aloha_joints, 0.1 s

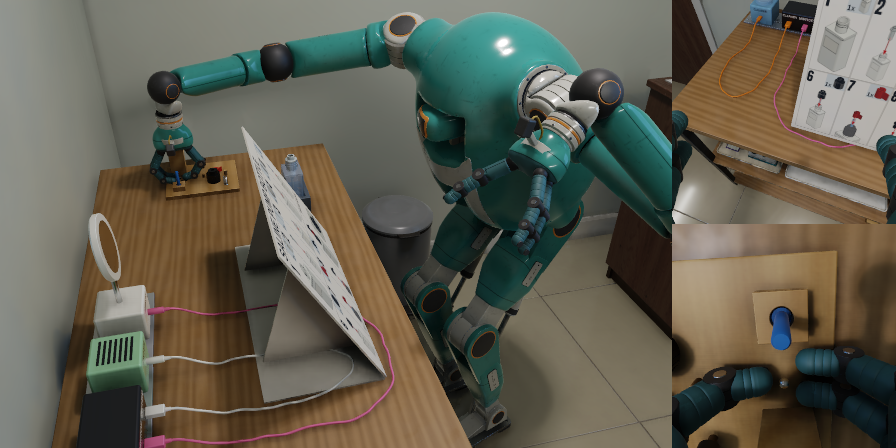R joints 88 56 -48 57 74 -94 34, 645 -349 809, 1 0 -100, 96 -29 1, 14, tips 0 -16 129, 12 15 130, -12 15 130. L joints 7 68 67 141 -102 94 -60, 393 434 1057, 79 4 -61, 3 -100 -3, 126, tips 0 75 145, 12 -74 147, -12 -74 147. Torso joints 390. Base. Camera 932 1006 1542, -39 -74 -55, -88 47 -2
[0.119, 1.193, 1.176, 2.455, -1.784, 1.634, -1.044, 1.00, 0.000, 0.075, 0.145, 0.012, -0.074, 0.147, -0.012, -0.074, 0.147, 1.543, 0.982, -0.831, 0.999, 1.298, -1.634, 0.591, 0.11, 0.000, -0.016, 0.129, 0.012, 0.015, 0.130, -0.012, 0.015, 0.130, 0.390, 0.000, 0.000, 0.000]

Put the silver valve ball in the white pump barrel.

[0.119, 1.194, 1.174, 2.454, -1.785, 1.634, -1.043, 1.00, 0.000, 0.075, 0.145, 0.012, -0.074, 0.147, -0.012, -0.074, 0.147, 1.541, 0.981, -0.831, 0.997, 1.298, -1.631, 0.590, 0.11, 0.000, -0.016, 0.130, 0.012, 0.015, 0.131, -0.012, 0.015, 0.130, 0.389, 0.000, 0.000, 0.000]
